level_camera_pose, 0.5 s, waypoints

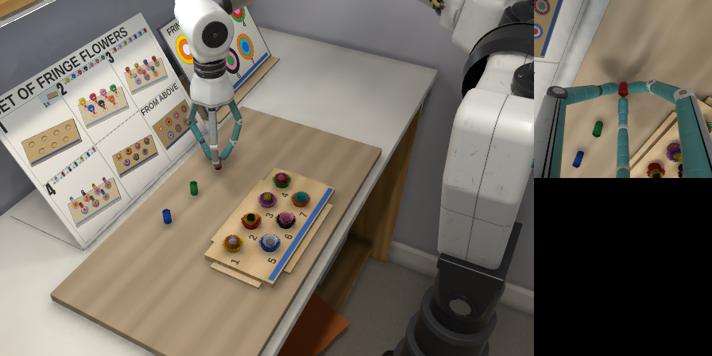R -103 706 875, 0 100 0, 89 0 -46, 16, tips 0 -14 199, 12 7 199, -12 7 200. Base. Camera 756, 0 66 75, 100 0 0
R474676469500600500589500454016t500500500i500500500m500500500 B500500500

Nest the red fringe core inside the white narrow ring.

R474676469500600500589500454000t500505498i494496498m508496498
